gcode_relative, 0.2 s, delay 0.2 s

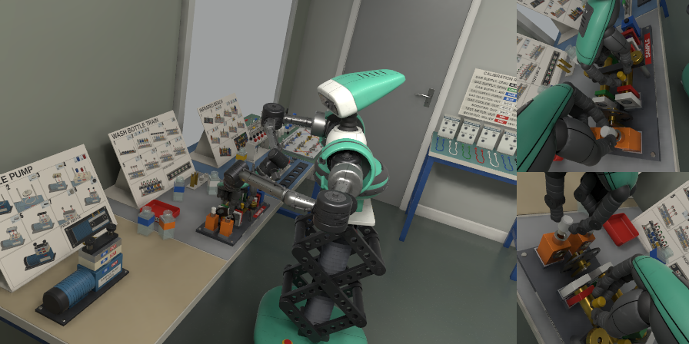R 376 140 91, -1 0 -100, 97 25 -1, 13, tips 13 33 124, 24 61 125, 6 61 125, -10 43 56, -22 42 51. L 406 253 125, 1 0 -100, -25 97 0, 4, tips 17 -33 124, 16 -59 125, 7 -45 63, -10 -43 55, -22 -42 51. Base. Camera 255 1543 882, 5 -91 -42, -98 -14 17

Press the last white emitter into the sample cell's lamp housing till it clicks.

T1 G91 G1 X7.7 Y-25.8 Z12.5 A0.0 B0.0 C0.0 S15.1
T1 M100 (ring) 0.1 -2.4 0.6
T1 M100 (little) 0.1 -0.3 1.9
T2 G91 G1 X0.0 Y0.0 Z0.0 A0.0 B0.0 C0.0 S0.0
